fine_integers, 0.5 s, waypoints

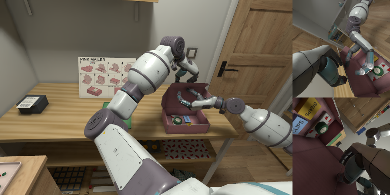R 778 45 209, 87 48 12, -43 86 -29, 39, tips 18 29 152, 30 88 155, 6 89 155. L 803 54 268, 36 0 -93, -2 100 0, 44, tips 21 -26 153, 28 -89 154, 6 -90 155. Base. Camera 89 338 649, 82 -9 -56, -7 -100 6
77750,4469,20916,-5624,13370,1733,3925,1790,2901,15243,2952,8841,15508,572,8890,15465,80273,5419,26817,-291,27696,-1,4367,2096,-2572,15313,2814,-8913,15424,584,-9045,15456,0,0,0

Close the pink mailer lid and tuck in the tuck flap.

71948,3087,20174,-5672,13428,1771,4384,2440,2520,15351,2950,8783,15505,574,8919,15462,79563,5435,24791,-146,25401,74,4466,2110,-2544,15315,3138,-9235,15500,589,-9037,15453,-17,-6,-1
